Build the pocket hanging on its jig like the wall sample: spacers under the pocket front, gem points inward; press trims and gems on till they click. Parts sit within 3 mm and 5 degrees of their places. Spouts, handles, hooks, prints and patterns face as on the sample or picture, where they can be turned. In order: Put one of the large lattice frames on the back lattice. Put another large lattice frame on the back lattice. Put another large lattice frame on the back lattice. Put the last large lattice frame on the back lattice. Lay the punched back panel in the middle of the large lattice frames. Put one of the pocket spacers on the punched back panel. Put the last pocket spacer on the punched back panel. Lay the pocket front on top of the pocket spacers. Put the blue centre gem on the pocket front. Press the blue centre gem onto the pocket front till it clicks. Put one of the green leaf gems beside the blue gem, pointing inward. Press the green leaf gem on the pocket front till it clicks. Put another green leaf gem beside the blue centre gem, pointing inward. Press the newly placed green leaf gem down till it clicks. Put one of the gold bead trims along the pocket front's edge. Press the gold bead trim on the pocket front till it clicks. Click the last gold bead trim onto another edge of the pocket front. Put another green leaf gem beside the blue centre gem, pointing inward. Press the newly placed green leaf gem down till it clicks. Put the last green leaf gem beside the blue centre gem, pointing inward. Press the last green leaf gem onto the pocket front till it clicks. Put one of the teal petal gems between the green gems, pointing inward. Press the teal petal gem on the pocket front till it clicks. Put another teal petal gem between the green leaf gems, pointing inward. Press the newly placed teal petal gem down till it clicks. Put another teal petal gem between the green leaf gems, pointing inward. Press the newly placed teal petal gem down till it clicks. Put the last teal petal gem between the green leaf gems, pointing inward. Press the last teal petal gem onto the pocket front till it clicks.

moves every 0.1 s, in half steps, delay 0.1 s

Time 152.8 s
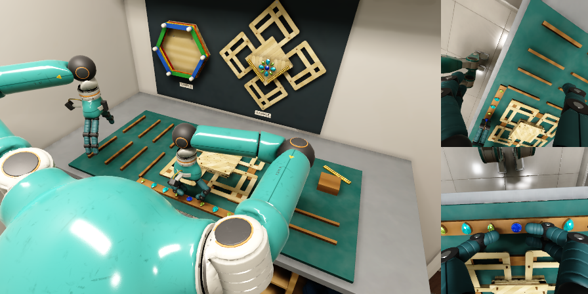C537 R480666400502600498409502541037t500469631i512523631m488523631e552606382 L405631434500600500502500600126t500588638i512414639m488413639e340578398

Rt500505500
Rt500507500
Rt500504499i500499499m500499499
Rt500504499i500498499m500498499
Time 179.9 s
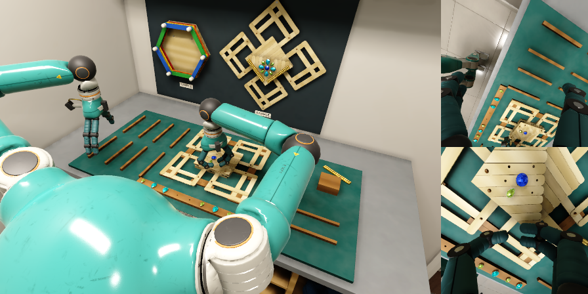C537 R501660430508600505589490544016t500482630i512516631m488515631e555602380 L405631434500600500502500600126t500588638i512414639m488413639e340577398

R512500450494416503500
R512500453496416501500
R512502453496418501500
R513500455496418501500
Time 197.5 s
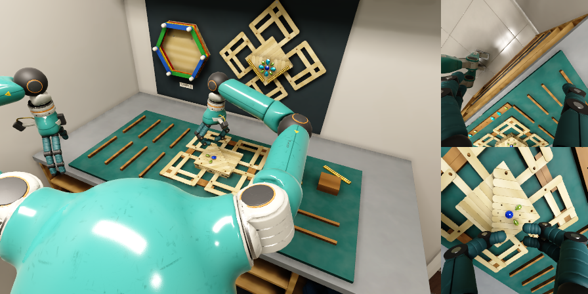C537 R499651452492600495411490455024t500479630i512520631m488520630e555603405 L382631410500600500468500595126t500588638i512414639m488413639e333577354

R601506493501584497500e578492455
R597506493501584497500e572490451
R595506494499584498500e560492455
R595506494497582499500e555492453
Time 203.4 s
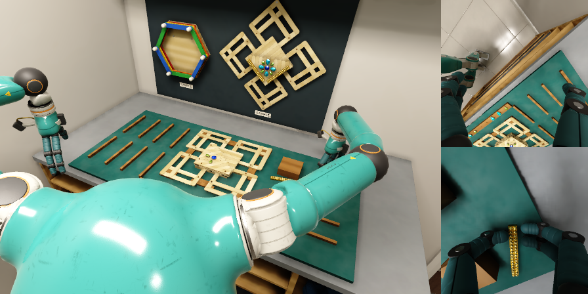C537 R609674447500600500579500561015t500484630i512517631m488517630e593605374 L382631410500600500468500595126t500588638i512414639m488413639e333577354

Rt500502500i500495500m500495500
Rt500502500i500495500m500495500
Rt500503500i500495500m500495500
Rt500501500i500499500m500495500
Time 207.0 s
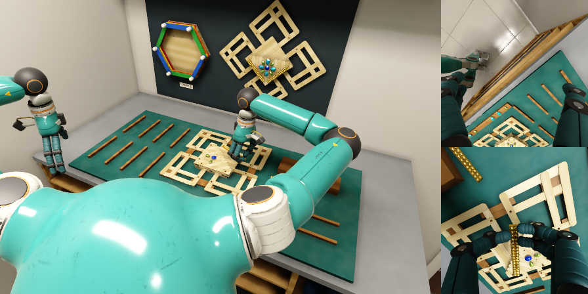C537 R522655436500600498433499426008t500486630i512511631m488511631e581602388 L382631410500600500468500595126t500588638i512414639m488413639e333577354

R426518490500454500500
R453534494500474500500
R479534497500488500500
R494526501
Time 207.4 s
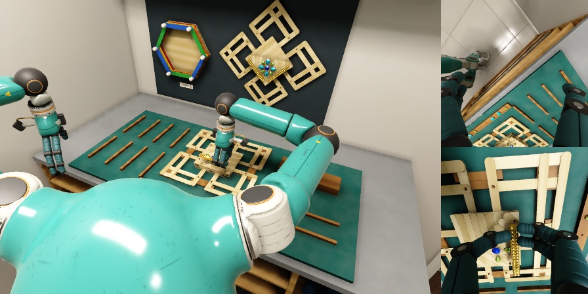C537 R508660433502600498459498409008t500486630i512511631m488511631e572606396 L382631410500600500468500595126t500588638i512414639m488413639e333577354

R498514501
hold
hold
R502500499
hold
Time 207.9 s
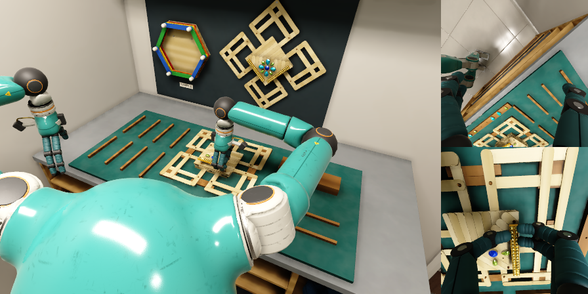C537 R507662434501600498460499409008t500486630i512511631m488511631e571608396 L382631410500600500468500595126t500588638i512414639m488413639e333577354

hold
hold
R500502500504500503500
R502506499505500506500t500505497i500497500m500496498
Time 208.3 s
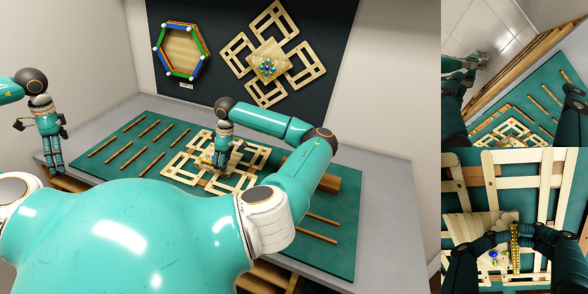C537 R508662434501600498459499409008t500486630i512511631m488511631e571608396 L382631410500600500468500595126t500588638i512414639m488413639e333577354

R504510498506498508500
R504512498
R502512499
R500510500
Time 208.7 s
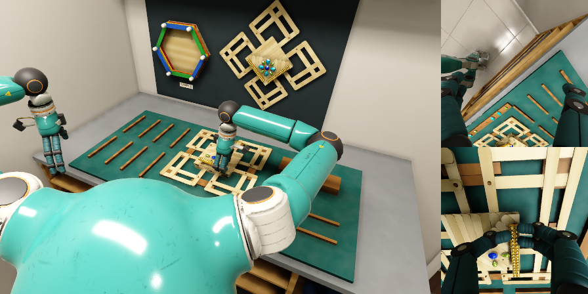C537 R508665433497600502460500408008t500486630i512511632m488511631e574609394 L382631410500600500468500595126t500588638i512414639m488413639e333577354

R500512500
R500512500
R500516500
R500518500
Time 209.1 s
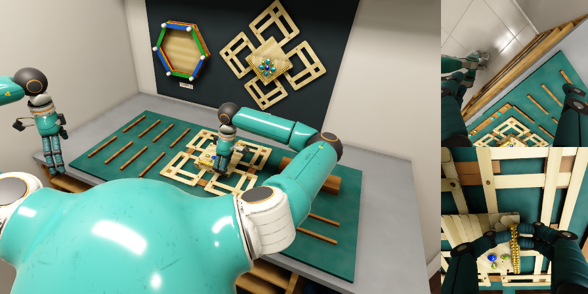C537 R508666433497600502460500408008t500486630i512511631m488511631e574610394 L382631410500600500468500595126t500588638i512414639m488413639e333577354

R500500500
hold
hold
hold
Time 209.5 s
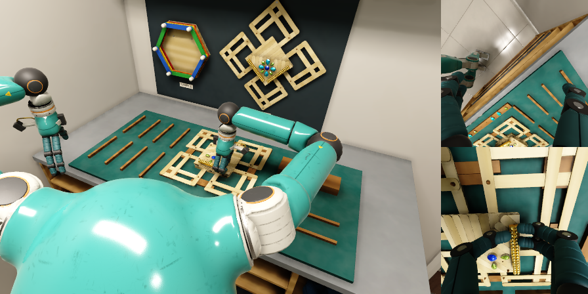C537 R508666433497600501460500408008t500486630i512512631m488512631e574610394 L382631410500600500468500595126t500588638i512414639m488413639e333577354

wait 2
R502504499
R502508499
R502512499
R500516500
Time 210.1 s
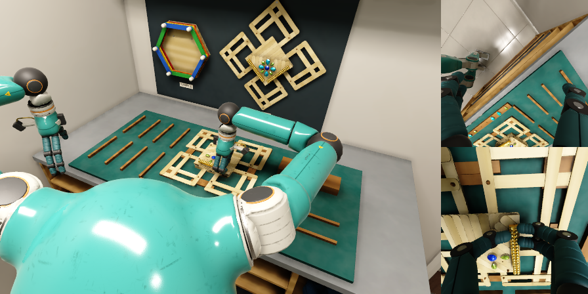C537 R508666433497600502460500408008t500486630i512511631m488511631e574610394 L382631410500600500468500595126t500588638i512414639m488413639e333577354

R500500500500500500500
hold
hold
hold
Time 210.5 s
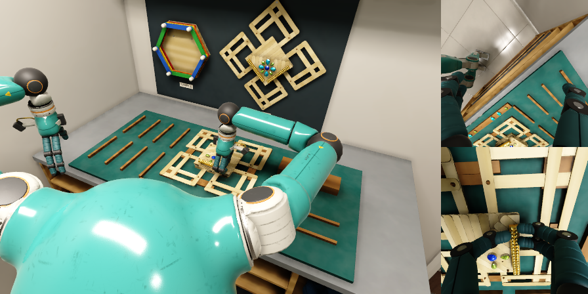C537 R508666433497600502460500408008t500486630i512512631m488512631e574610394 L382631410500600500468500595126t500588638i512414639m488413639e333577354

hold
hold
R502508499
R502512499
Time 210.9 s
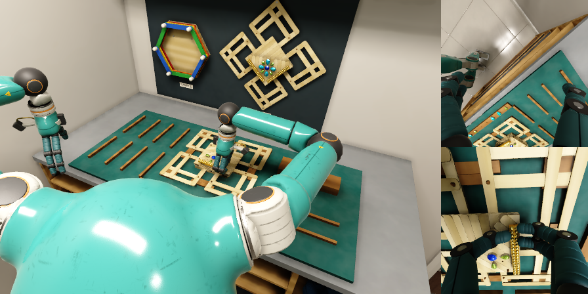C537 R508666433497600502460500408008t500486630i512511631m488511631e574610394 L382631410500600500468500595126t500588638i512414639m488413639e333577354

hold
hold
hold
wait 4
R502510499498502501500
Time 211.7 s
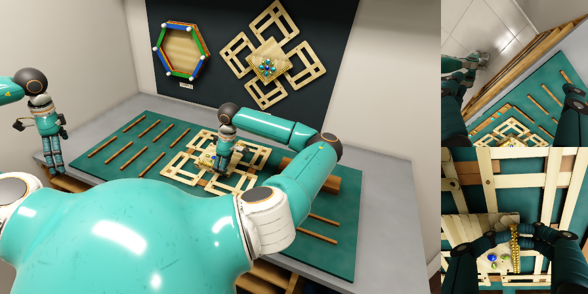C537 R508666433497600502460501408008t500486630i512511631m488511631e574610394 L382631410500600500468500595126t500588638i512414639m488413639e333577354

R500508500497504499500
hold
R502512499
R502516499498500501500
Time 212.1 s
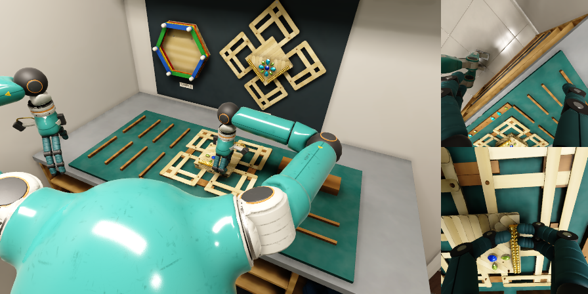C537 R508666433497600501459500409008t500486630i512511631m488511631e574610394 L382631410500600500468500595126t500588638i512414639m488413639e333577354

R502520499
R502524499
R501500502500500500500t500504498i500496499
R500498500
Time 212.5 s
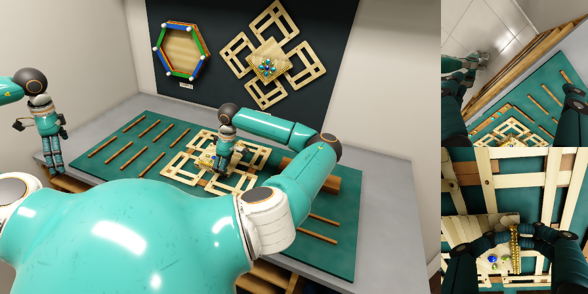C537 R508666433497600501459500409009t500486629i512512631m488511630e574610394 L382631410500600500468500595126t500588638i512414639m488413639e333577354

hold
hold
hold
hold
R500502500
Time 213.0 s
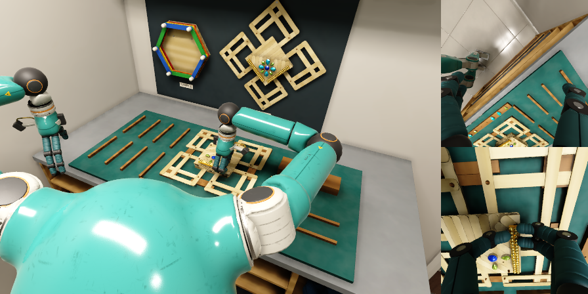C537 R508666434497600501459500409008t500486630i512511631m488511630e574610394 L382631410500600500468500595126t500588638i512414639m488413639e333577354

R501506497
R501508497
R500512500497500499500
R500516500
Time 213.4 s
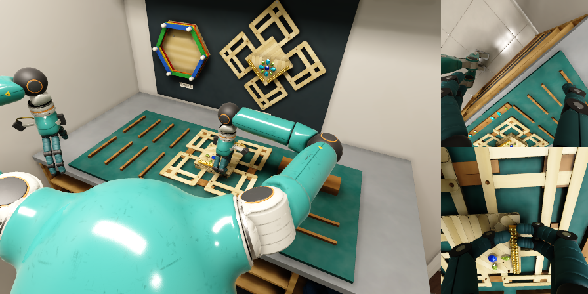C537 R508666433497600502459500409008t500485630i512511630m488511630e574610394 L382631410500600500468500595126t500588638i512414639m488413639e333577354

R501518497
R500500500500500500500t500506497i500498500m500498500
Ri500499501m500500502
hold
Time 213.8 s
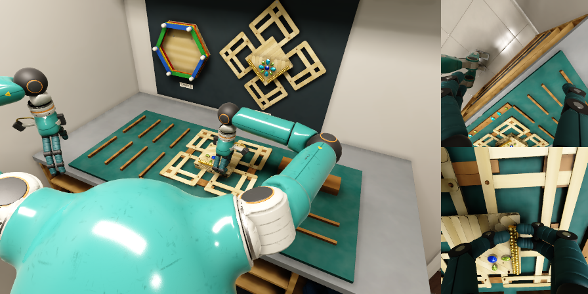C537 R508666434497600501459499409008t500485630i512511631m488510630e574611394 L382631410500600500468500595126t500588638i512414639m488413639e333577354

Ri500497499m500498500
hold
hold
R501504497
R501506497
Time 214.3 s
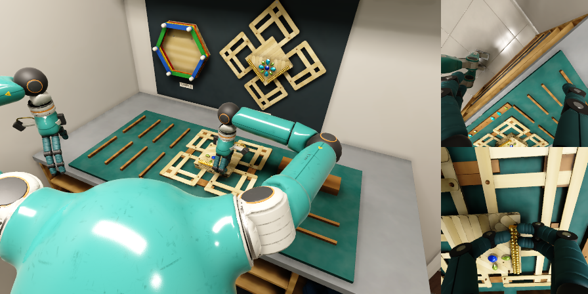C537 R508666434497600501459500409008t500486629i512511631m488511630e574611394 L382631410500600500468500595126t500588638i512414639m488413639e333577354

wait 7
R501504497
R500500496499500498500
R501496493
R499496494499500498500
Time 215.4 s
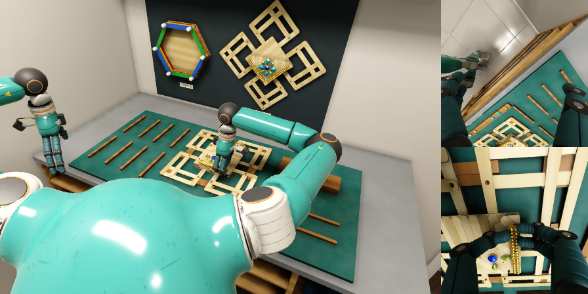C537 R508666433497600501459500409008t500486629i512511631m488511630e574610394 L382631410500600500468500595126t500588638i512414639m488413639e333577354

R501500497
R500506500m500496498
R501508502
R500512500
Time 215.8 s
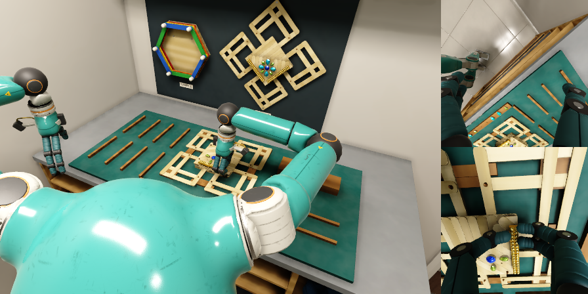C537 R508666432498600501459500409008t500486629i512511631m488511631e574610394 L382631410500600500468500595126t500588638i512414639m488413639e333577354

R500514500
R501500502
hold
hold
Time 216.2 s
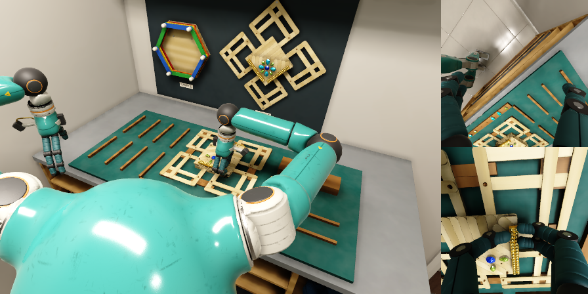C537 R508666432498600501459500409008t500486629i512511631m488511631e574610394 L382631410500600500468500595126t500588638i512414639m488413639e333577354

hold
hold
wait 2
R500504500
hold
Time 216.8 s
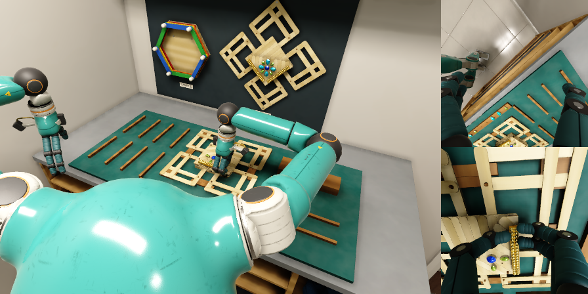C537 R508666433498600501459500409008t500486629i512511631m488511631e574610394 L382631410500600500468500595126t500588638i512414639m488413639e333577354

R500506500
R500508500
R500510500
R500512500
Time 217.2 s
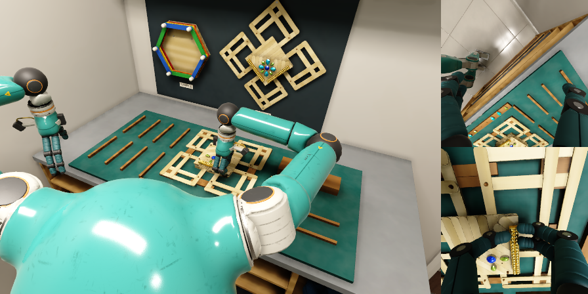C537 R508666433498600501459500409008t500486629i512512631m488511631e574610394 L382631410500600500468500595126t500588638i512414639m488413639e333577354

R500500500
hold
Ri500497499m500495497
hold
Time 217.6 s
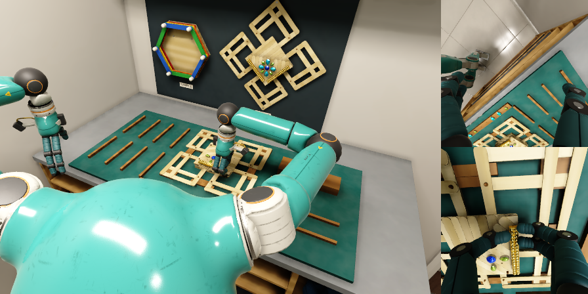C537 R508666433498600501459500409008t500486629i512511631m488511631e574610394 L382631410500600500468500595126t500588638i512414639m488413639e333577354

hold
hold
R500498500
R500496500
